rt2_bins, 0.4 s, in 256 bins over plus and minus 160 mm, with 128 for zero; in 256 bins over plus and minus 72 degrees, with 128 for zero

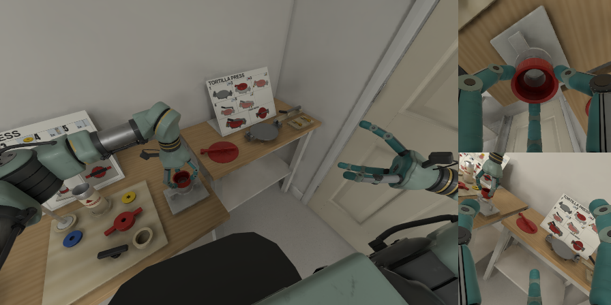R 277 -439 270, 79 60 -7, 60 -80 -4, 142, tips 0 -82 147, 71 41 147, -71 41 147. L 503 2 103, -1 0 -100, 97 23 -1, 56, tips 0 36 146, 31 -18 146, -31 -18 146. Base. Camera 102 -31 575, 68 -25 -69, -35 -94 0

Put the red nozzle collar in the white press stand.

0 128 128 128 128 128 128 0 128 128 128 128 128 128 128 128 128 128 129 121 128 128 128 181 128 128 128 128 128 128 128 128 128 128 128 128
